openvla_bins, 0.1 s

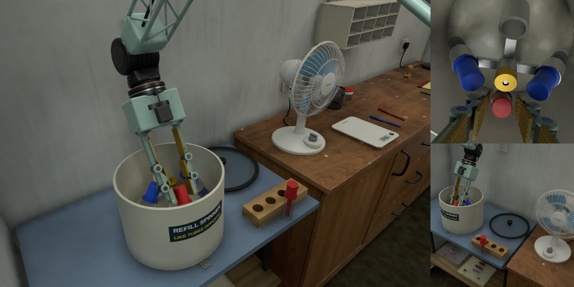R -86 114 727, 30 95 11, 80 -31 51, 46. Camera 658, 0 -85 -52

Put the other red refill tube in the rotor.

125 119 127 128 128 128 66
